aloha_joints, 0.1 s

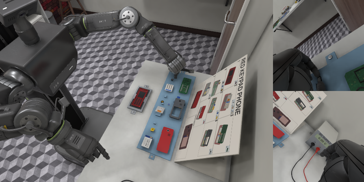R joints -13 122 26 120 95 -56 49, 474 -287 239, 0 0 -100, 100 0 0, 61, tips 13 -11 103, 13 89 104, 5 37 63, -9 34 56, -18 33 50. L joints 105 18 -147 62 103 -81 136, 599 310 3, -1 0 -100, 20 -98 0, 4, tips 14 -26 90, 15 -50 91, 5 -36 59, -8 -34 52, -18 -33 47. Torso joints 611. Camera 702 -399 760, -28 55 -78, 93 37 -7
[1.835, 0.315, -2.557, 1.082, 1.806, -1.412, 2.370, 0.05, 0.014, -0.026, 0.090, 0.015, -0.050, 0.091, 0.005, -0.036, 0.059, -0.008, -0.034, 0.052, -0.018, -0.033, 0.047, -0.222, 2.128, 0.458, 2.096, 1.661, -0.984, 0.853, 0.76, 0.013, -0.011, 0.103, 0.013, 0.089, 0.104, 0.005, 0.037, 0.063, -0.009, 0.034, 0.056, -0.018, 0.033, 0.050, 0.611]

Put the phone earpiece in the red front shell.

[1.865, 0.325, -2.556, 1.115, 1.796, -1.414, 2.356, 0.02, 0.015, -0.029, 0.089, 0.015, -0.048, 0.091, 0.005, -0.036, 0.059, -0.008, -0.035, 0.051, -0.017, -0.033, 0.048, -0.221, 2.128, 0.458, 2.096, 1.661, -0.984, 0.853, 0.76, 0.013, -0.010, 0.103, 0.012, 0.089, 0.104, 0.005, 0.036, 0.063, -0.009, 0.034, 0.056, -0.017, 0.033, 0.050, 0.611]
